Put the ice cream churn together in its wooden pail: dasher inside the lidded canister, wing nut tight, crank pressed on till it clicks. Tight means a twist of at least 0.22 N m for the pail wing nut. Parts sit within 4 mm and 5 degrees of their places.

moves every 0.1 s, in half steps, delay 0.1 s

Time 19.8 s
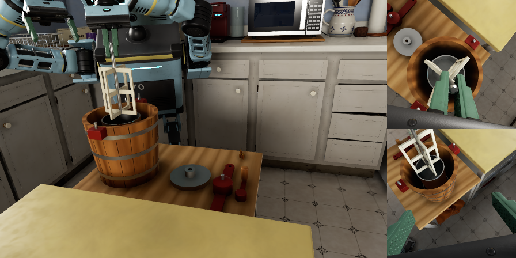C525 R395521470537577448427489432110e320532503 L445532439506592461401499483009e504513494

L500518500
hold
hold
L498500501
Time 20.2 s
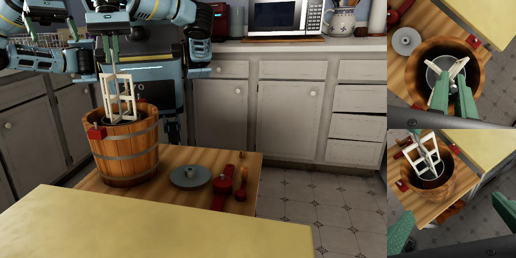C525 R395521470537577448427489432110e320532503 L445535438506592461401499483009e505514493

hold
hold
hold
L500516500
L500538500
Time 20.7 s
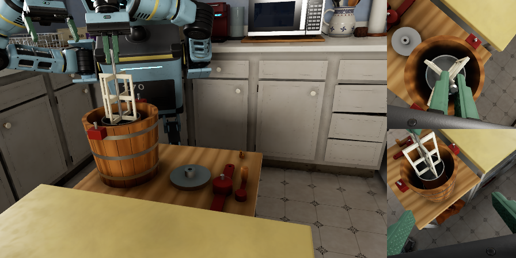C525 R395521470537577448427489432110e320532503 L444536439506592461401499483009e505514493

L503562501
L503578501502498499500
L501588502
L501588502
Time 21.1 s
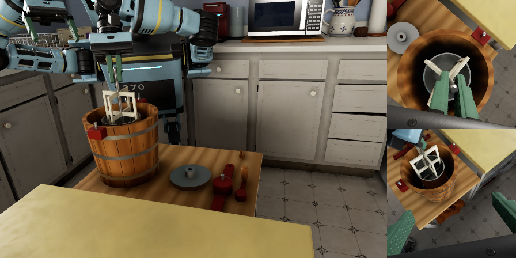C525 R395522470537577448427489432110e320532503 L444553439507592461402500482009e509523489

L501586502
L501580502
L503564501
L503546501
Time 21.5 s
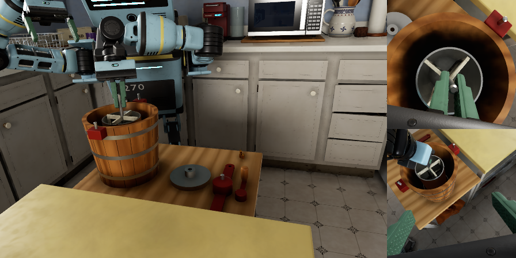C525 R395522470537577448427489432110e320532503 L445570439507592461402500482009e513532487

L501534502
L500526500
L500514500
hold
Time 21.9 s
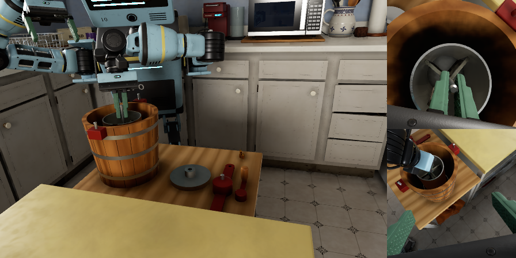C525 R395521470537577448427489432110e320532503 L445575439507592461402500482009e513535486

hold
hold
L500504500500500500521
hold
hold
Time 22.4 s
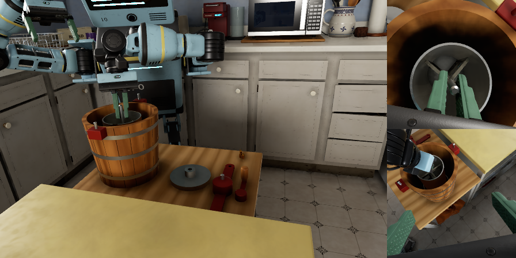C525 R395522470537577448427489432110e320532503 L445576439507592461402500482028e513535486

hold
L500500500
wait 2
L500480500
L502458495
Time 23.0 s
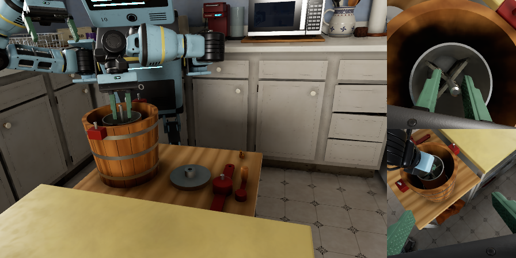C525 R395522470537577448427489432110e320532503 L445575439507592461402500482030e513534486

L507444477500504500500
L521442458500508500500
L548452450500510500500
L573468453498514501500
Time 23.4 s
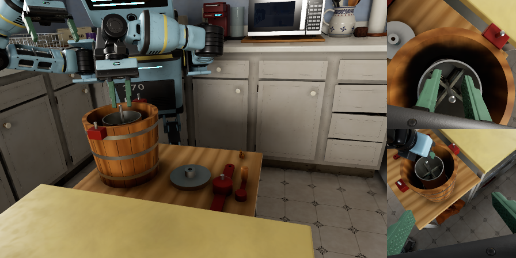C525 R395521470537577448427489432110e320532503 L448564433506592461401500486030e513530487

L589486463498516501500
L597500473500516500522e579508516
L599512481500516500500e583512520
L598522485498516501500
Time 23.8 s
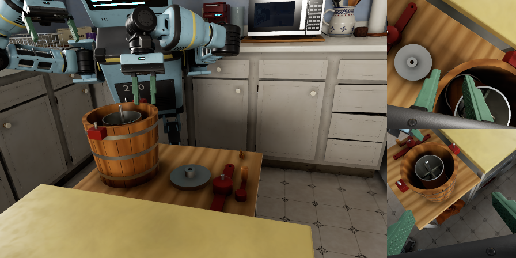C525 R395522470537577448427489432110e320532503 L468561425501592460400500498040e527530489

L591542493498516501500
L578560498500516500500
L563576505499516498500
L550586509497514499500
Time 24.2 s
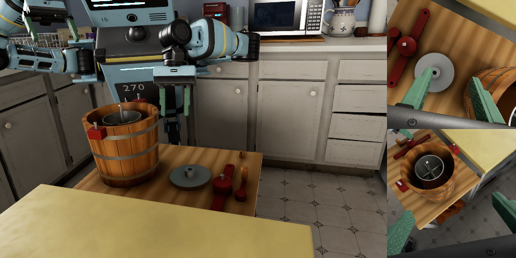C525 R395521470537577448427489432110e320532503 L488574424495591460401500512052e548540496

L539594514500514500500
L530598513501516502500
L516596511500514500500e528544518
L501592508500512500500e513536510
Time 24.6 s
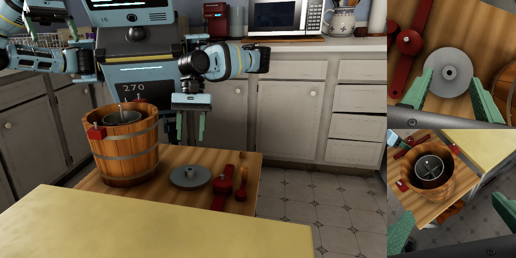C525 R395521470537577448427489432110e320532503 L495593426491591460402500522052e555549500

L493572505
L492548501500504500500
L496522500
L497508499
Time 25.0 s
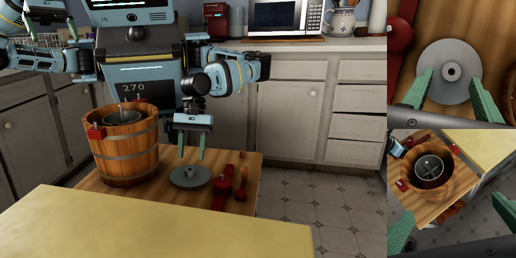C525 R395522470537577448427489432110e320532503 L494607427489591461404500527052e557556501

hold
L500500500
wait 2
L499520494
L499542487
L498550486
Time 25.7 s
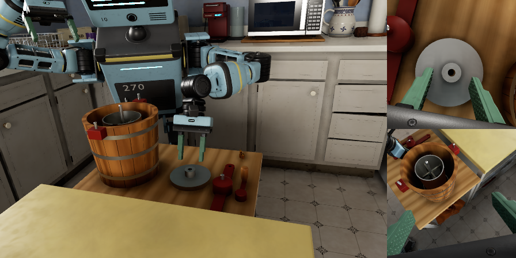C525 R395521470537577448427489432110e320532503 L494610426489591461404500527052e555558500

L498542490
L500524496
hold
hold
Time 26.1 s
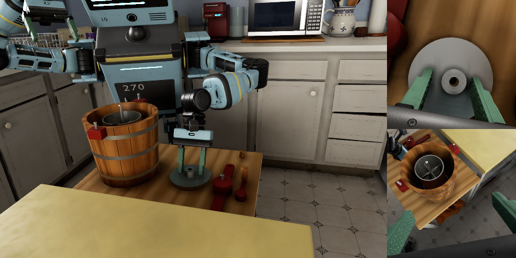C525 R395522470537577448427489432110e320532503 L493617424489591461404500527052e554561500

L500500500500500500460
L500500500500500500460
L500500500500500500460
L500500500500500500468
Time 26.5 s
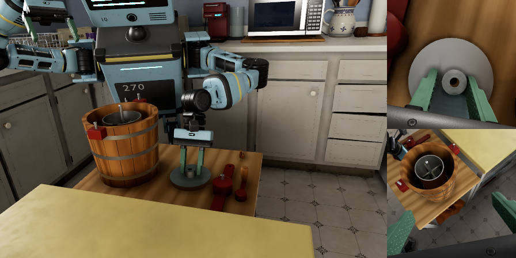C525 R395521470537577448427489432110e320532503 L493617424489591461404500527032e554561500

hold
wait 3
L500480500
L500458500
L504430498
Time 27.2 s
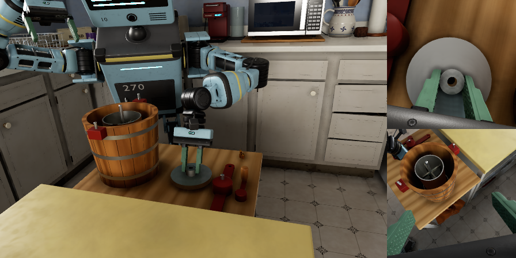C525 R395522470537577448427489432110e320532503 L493615424489591461404500527031e554561500

L506412499e504456500
L505402498e503450501
L504398498e501448502
L502398499
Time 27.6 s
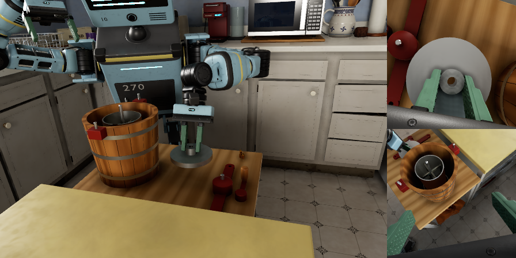C525 R395521470537577448427489432110e320532503 L494595424489591461404500527031e555552500

L499398498
L494398501
L485400505
L467408510
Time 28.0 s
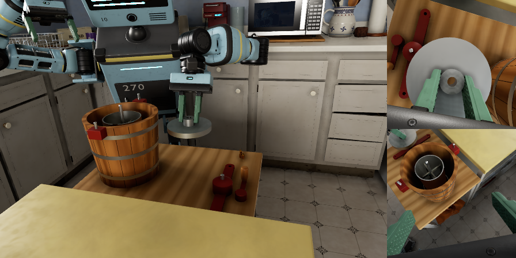C525 R395521470537577448427489432110e320532503 L493570424489591461404500527031e552539499

L448420516
L431440522
L415458526
L406472530
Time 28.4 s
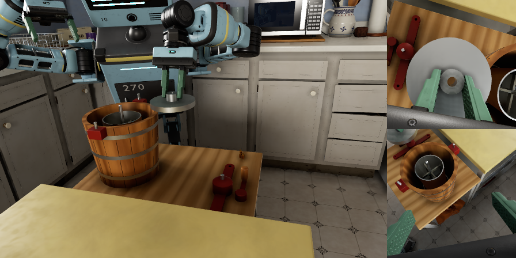C525 R395521470537577448427489432110e320532503 L478556429489591461404500527031e543531495

L404480531e442472482
L403488534e437476482
L405496533e438482484
L409508531
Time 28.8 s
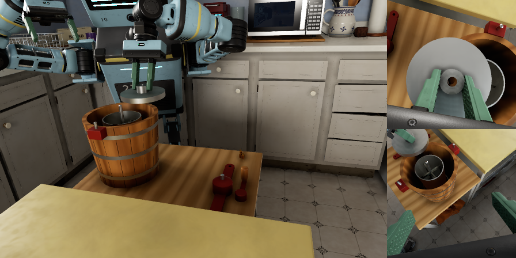C525 R395521470537577448427489432110e320532503 L457554436489591461404500527031e529526491

L418520527
L444528518
L471530508
L491520504
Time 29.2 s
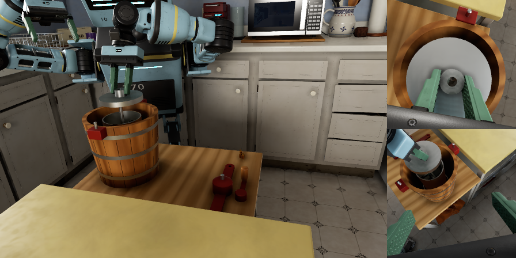C525 R395522470537577448427489432110e320532503 L445559440489591460404500527031e521527489

hold
hold
hold
L499510498
L497522497503500501500
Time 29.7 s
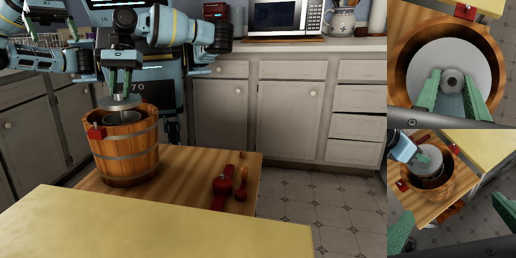C525 R395521470537577448427489432110e320532503 L444561440489591460404500527031e521528489

L497528499
L499530498500500500500
L499534498
L499538498
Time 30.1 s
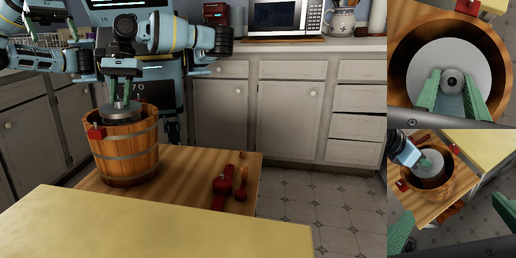C525 R395521470537577448427489432110e320532503 L444568440489591461404499527031e521532488

L501534497
L499528498
L500516500
hold
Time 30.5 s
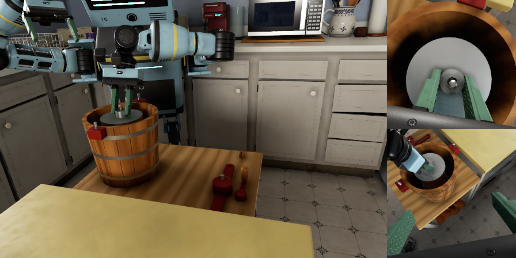C525 R395521470537577448427489432110e320532503 L444573439489591461404500527031e522535487

L500506500
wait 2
L500506500503500501517
hold
L500504500500500500500
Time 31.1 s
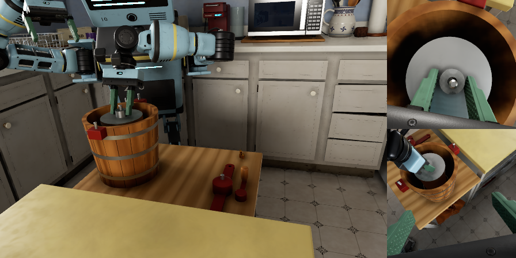C525 R395522470537577448427489432110e320532503 L443573440489591461404499527048e522535487

hold
L502494499
L502474499
L507450495
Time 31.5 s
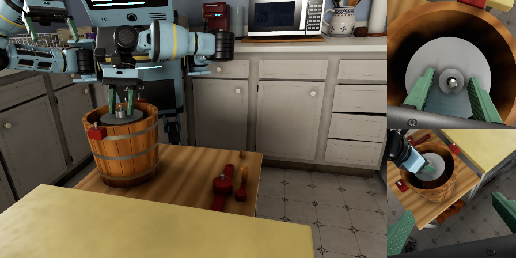C525 R395522470537577448427489432110e320532503 L444572439489591461404500527048e522535487

L518434492500498500500
L541440484500494500500
L568460475500492500500
L586482467498492501500
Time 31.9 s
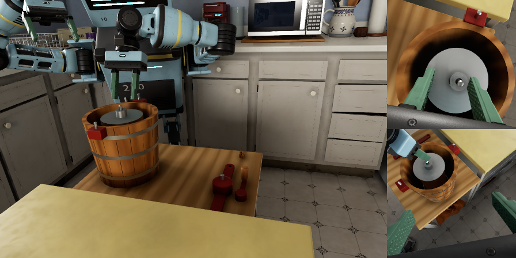C525 R395521470537577448427489432110e320532503 L450560437490591461403500524048e523529489

L591502464498492501500e560506517
L593516463500492500522e558510518
L595522463500492500500
L594532465497492499500
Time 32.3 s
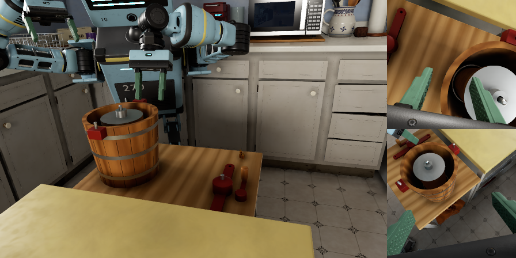C525 R395521470537577448427489432110e320532503 L470560429492591460402499518061e535530492

L588540468497492499500
L582550468500492500500
L578558470500492500500
L575568471500492500500
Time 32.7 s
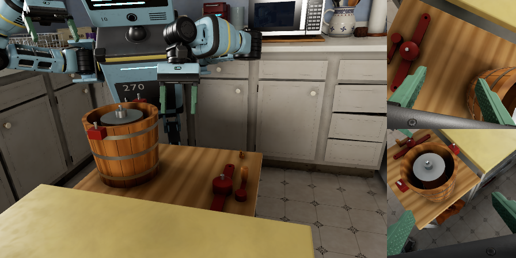C525 R395521470537577448427489432110e320532503 L489570422494591459401500512070e546536496

L571570473497492499500
L568574475497492499500
L566576475498492501500
L559578476500494500500
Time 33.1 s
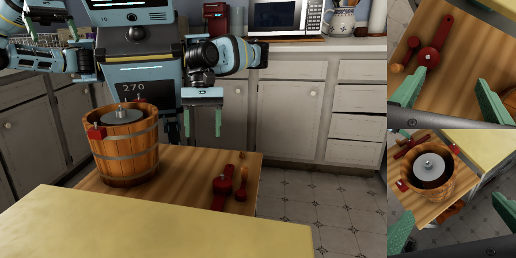C525 R395521470537577448427489432110e320532503 L507588415497590457400500506070e555547500

L550578476500494500500e509530505
L537568479498494501500
L522552486
L511532491
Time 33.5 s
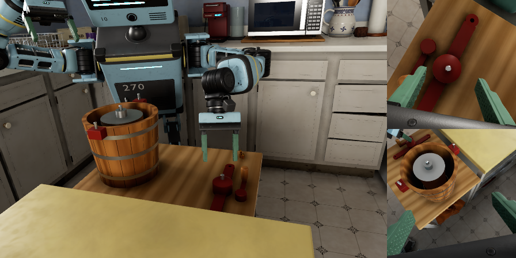C525 R395521470537577448427489432110e320532503 L515603411499590457400499502070e556554501

L503512497
hold
hold
hold
L500516496
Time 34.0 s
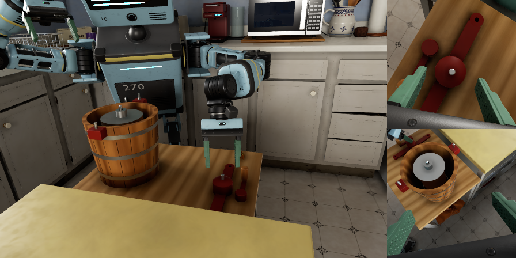C525 R395521470537577448427489432110e320532503 L516604410499590457400500502070e556555501

L500534491
L501550488
L501552487
L500548489
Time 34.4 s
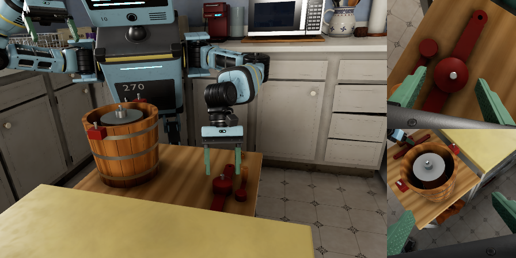C525 R395522470537577448427489432110e320532503 L516612408499590457400500502070e554559499

L499534492
L501518497
hold
hold
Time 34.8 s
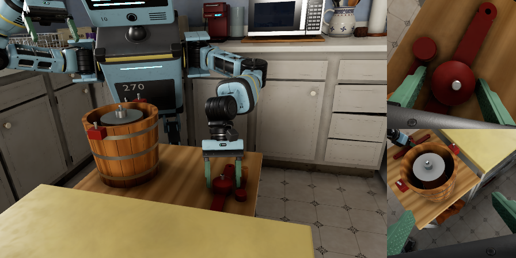C525 R395522470537577448427489432110e320532503 L516619407499590457400500503070e553561499

L500500500500500500460
L500500500500500500460
L500500500500500500460
L502500499500498500460
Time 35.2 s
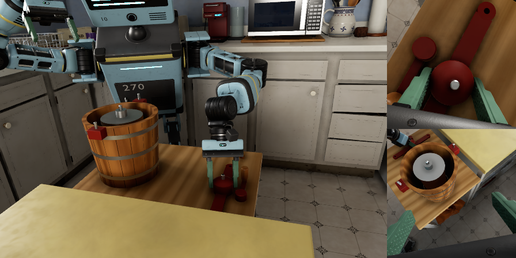C525 R395521470537577448427489432110e320532503 L516618407498590457400499503055e553561499

L502500499500498500490
L502500499500500500490
L502500499500500500490
hold
L500500500
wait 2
L496480502
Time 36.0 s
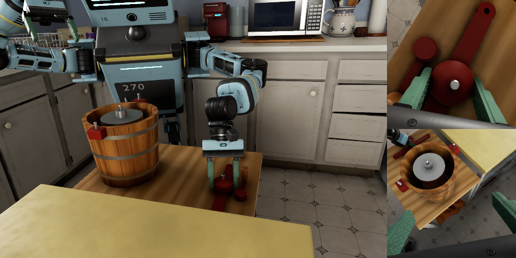C525 R395521470537577448427489432110e320532503 L516618407499590457400499502055e553561499

L493458503
L479428507
L465410515500502500500e501454497
L452404521e495450493
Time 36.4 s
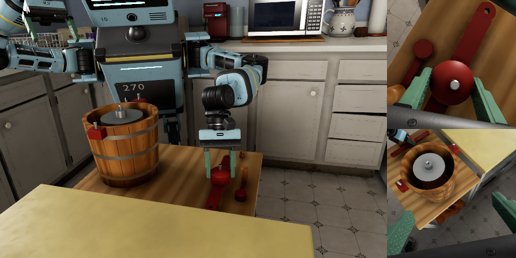C525 R395522470537577448427489432110e320532503 L513608408499590457400499502055e553558499

L447408523e491454495
L443408525
L441410526
L438414527
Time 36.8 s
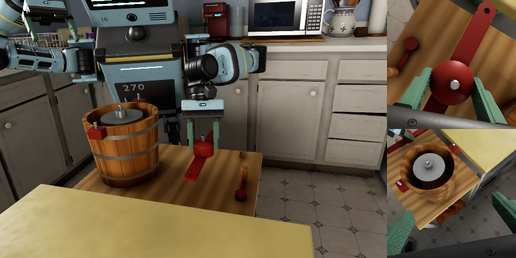C525 R395521470537577448427489432110e320532503 L502589414499590457400500502055e551548497

L437416526
L438420527
L434422529
L429428531
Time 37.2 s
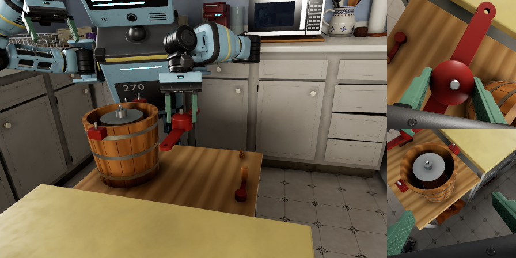C525 R395522470537577448427489432110e320532503 L486569420499590457400499502055e543537494

L421436535500502500500
L416450537e449458489
L413462540
L409472542
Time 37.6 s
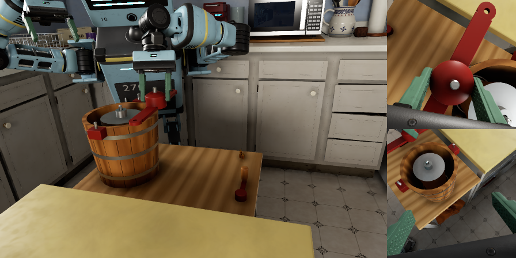C525 R395521470537577448427489432110e320532503 L468558429498590457400499503055e532528492

L407480543
L411490541
L420502537
L442516528
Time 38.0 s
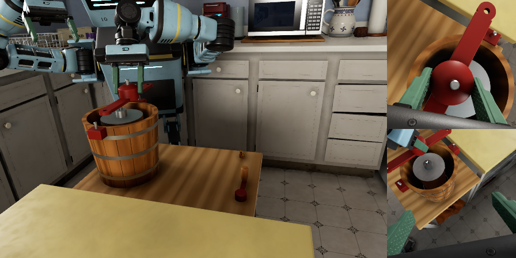C525 R395522470537577448427489432110e320532503 L448556437498590457400499503055e519525489

L469524514
L489518505
hold
hold
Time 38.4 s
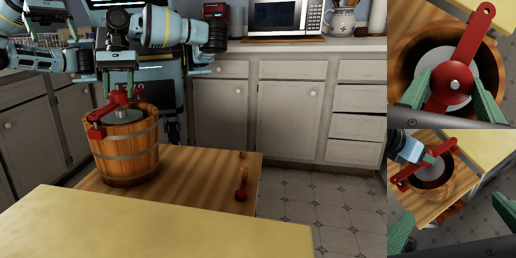C525 R395522470537577448427489432110e320532503 L444560439498590457400499503055e516527488

hold
L500506500
L498516501
L498522501
L500520500
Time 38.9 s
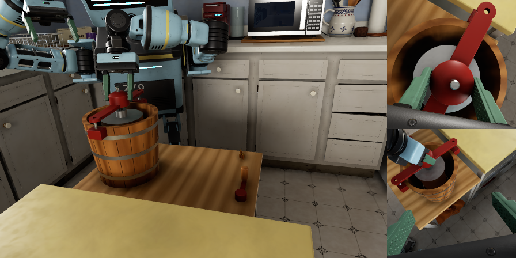C525 R395522470537577448427489432110e320532503 L444563439498590457400499503055e517528488

L500522500
L501524502
L501514502
hold
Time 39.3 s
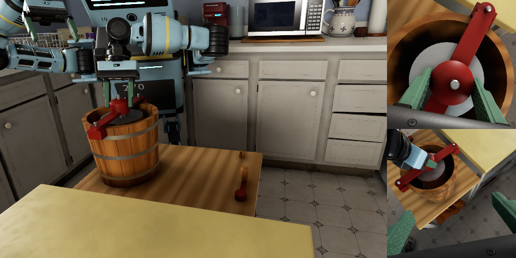C525 R395521470537577448427489432110e320532503 L444567439498590456400499503055e517530487

hold
L501508502502500499515
hold
hold
hold
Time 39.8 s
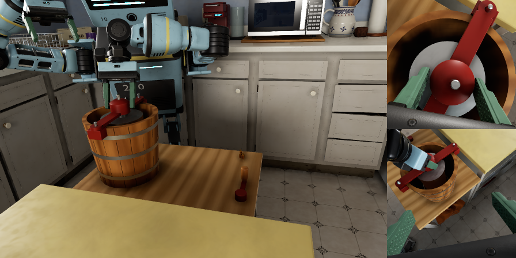C525 R395522470537577448427489432110e320532503 L444568439498590457400499503069e517531487

L500490500
L500470500
L508450508500494500500
L522434521504484500500
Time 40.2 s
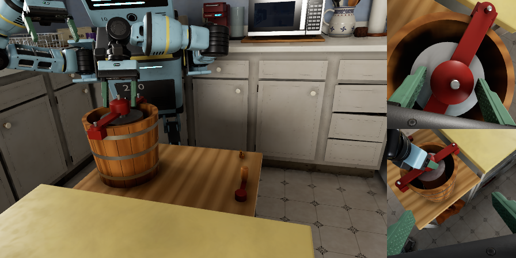C525 R395522470537577448427489432110e320532503 L444564439499590457400500502070e517528488

L538436527506476499500
L550454528509470500500
L558478527509466500500
L564500522509464500500
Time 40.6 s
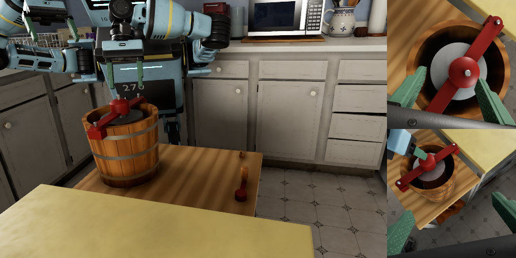C525 R395521470537577448427489432110e320532503 L451553445505592461401499486070e519523490

L569514518510466502500
L571526512510466502500e551508512
L570534511510466502488
L572540510508466503500e554506518
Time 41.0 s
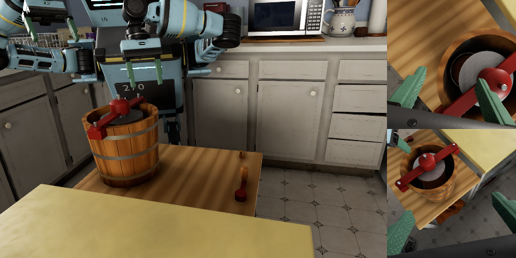C525 R395522470537577448427489432110e320532503 L468556449513595471409499458070e532524493

L572544510509466505500e558504523
L573544507509464505500e555514520
L573546507509464505500e554526518
L572548505507466506500e555530520
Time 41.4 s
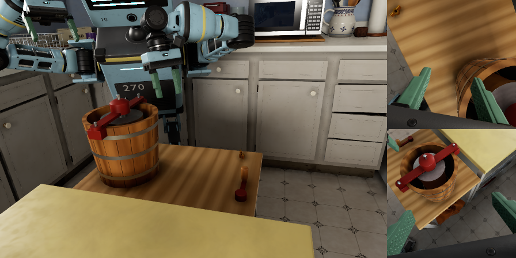C525 R395521470537577448427489432110e320532503 L484566451516597480424499435058e544527498

L570548506507466506500e554532522
L570548506508466508500e550530524
L569550507508466508500
L570548506505466507500
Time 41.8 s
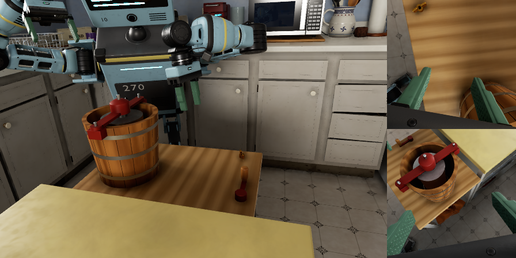C525 R395522470537577448427489432110e320532503 L498575452515598488441500420058e553532501

L568550505503466507500
L568548505503466507500
L568550505503466507500
L568550505504466509500
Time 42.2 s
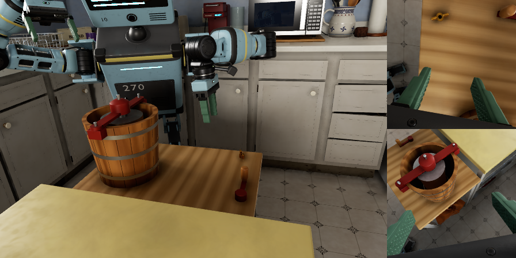C525 R395521470537577448427489432110e320532503 L513586453511599495463499407058e563539508

L565552504504466509500
L563552503501466508500
L558556503501466508500
L554560503500468509500
